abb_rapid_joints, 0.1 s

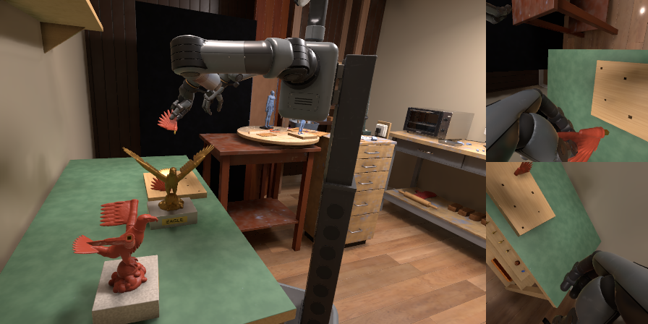R joints 73 92 -81 126 70 -54 7, 545 -288 307, 6 -43 -90, 69 67 -27, 35, tips 16 21 123, 26 73 124, 6 72 125, -13 40 67. L joints 74 54 -80 120 47 -74 3, 571 73 303, 44 55 -71, -36 83 42, 0, tips 17 -38 123, 24 -54 125, 6 -51 124, -13 -42 57. Torso joints 802. Base. Camera -46 1073 476, 28 -92 -29, -95 -31 7
T_ROB_R: MoveAbsJ [72.6,91.6,-81.2,126.3,69.8,-53.7,6.8], vmax, fine, tool0;
T_ROB_R: g_MoveTo 34.8;
T_ROB_R: Set_thumb [16.4,21.4,123.2];
T_ROB_R: Set_index [25.9,72.9,124.4];
T_ROB_R: Set_middle [5.6,72.3,124.6];
T_ROB_R: Set_ring [-13.1,40.3,66.8];
T_ROB_L: MoveAbsJ [74.2,53.6,-79.5,119.7,46.6,-73.6,2.9], vmax, fine, tool0;
T_ROB_L: g_MoveTo 0.0;
T_ROB_L: Set_thumb [17.4,-38.3,122.6];
T_ROB_L: Set_index [24.1,-54.2,124.5];
T_ROB_L: Set_middle [5.6,-51.3,124.5];
T_ROB_L: Set_ring [-13.5,-41.9,56.8];
Set_torso [802.0];
Set_base [0.0,0.0,0.0];

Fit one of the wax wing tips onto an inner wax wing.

T_ROB_R: MoveAbsJ [72.6,91.5,-81.2,126.4,69.8,-53.8,6.8], vmax, fine, tool0;
T_ROB_R: Set_thumb [16.5,21.3,123.2];
T_ROB_R: Set_index [25.8,73.0,124.4];
T_ROB_R: Set_middle [5.6,72.2,123.9];
T_ROB_R: Set_ring [-13.3,40.6,66.1];
T_ROB_L: Set_thumb [19.2,-56.0,115.3];
T_ROB_L: Set_index [23.2,-43.7,120.4];
T_ROB_L: Set_middle [5.6,-42.5,118.8];
T_ROB_L: Set_ring [-13.2,-41.1,57.3];
Set_base [0.0,0.0,0.3];
